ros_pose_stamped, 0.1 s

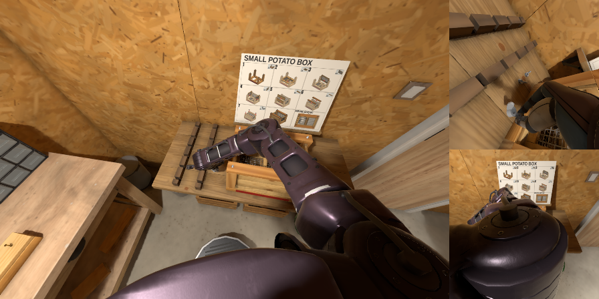R 479 -50 88, -23 -21 -95, 92 -37 -14, 0, tips 12 32 104, 14 43 105, 5 38 53, -9 36 47, -18 35 42. Base. Head -11 54. Camera 123 -15 754, 57 -11 -81, -20 -98 0
pose: {position: {x: 0.4789, y: -0.0498, z: 0.0879}, orientation: {x: 0.813, y: 0.561, z: -0.156, w: 0.019}}
gripper: {position: 0.0000}
thumb: {thumb_x: 0.0123, thumb_y: 0.0321, thumb_z: 0.1040}
index: {index_x: 0.0140, index_y: 0.0432, index_z: 0.1053}
middle: {middle_x: 0.0050, middle_y: 0.0379, middle_z: 0.0526}
ring: {ring_x: -0.0086, ring_y: 0.0356, ring_z: 0.0471}
little: {little_x: -0.0182, little_y: 0.0350, little_z: 0.0424}
base: {forward: 0.0000, left: 0.0000, turn_left: 0.000}
head: {pan: -0.199, tilt: 0.950}

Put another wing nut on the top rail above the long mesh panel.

pose: {position: {x: 0.5017, y: -0.0555, z: 0.1431}, orientation: {x: 0.788, y: 0.589, z: -0.153, w: -0.095}}
gripper: {position: 0.0002}
thumb: {thumb_x: 0.0136, thumb_y: 0.0431, thumb_z: 0.0999}
index: {index_x: 0.0160, index_y: 0.0315, index_z: 0.1006}
middle: {middle_x: 0.0050, middle_y: 0.0380, middle_z: 0.0524}
ring: {ring_x: -0.0088, ring_y: 0.0358, ring_z: 0.0470}
little: {little_x: -0.0179, little_y: 0.0350, little_z: 0.0423}
base: {forward: -0.0001, left: 0.0000, turn_left: 0.000}
